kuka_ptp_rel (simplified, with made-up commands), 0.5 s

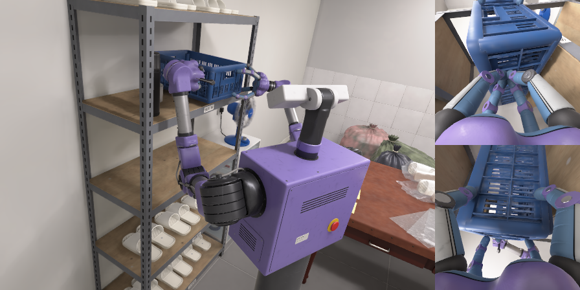R joints 60 28 68 -103 91 -36, 776 -274 1437, 44 89 10, -57 36 -74, 160, tips 0 -94 177, 87 -3 178, -3 85 179, -82 0 179. L joints 60 -15 102 63 -111 59, 717 -3 1473, 71 -67 -22, -55 -34 -76, 0, tips 0 9 179, 8 -2 179, -2 -11 181, -10 0 180. Camera -463 641 1764, 75 -51 -42, -52 -85 10

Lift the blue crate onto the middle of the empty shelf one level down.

R: PTP_REL {A1 -1.14, A2 0.60, A3 1.62, A4 1.64, A5 -1.23, A6 0.15}
R: GRIP(145.8)
R: SET_thumb({thumb_x 0.0, thumb_y 4.0, thumb_z 0.0})
R: SET_index({index_x -6.0, index_y -0.6, index_z 0.0})
R: SET_middle({middle_x 0.7, middle_y -6.3, middle_z -0.6})
R: SET_ring({ring_x 5.8, ring_y 0.0, ring_z 0.1})
L: PTP_REL {A1 -0.32, A2 0.16, A3 0.72, A4 0.99, A5 -0.03, A6 -0.84}
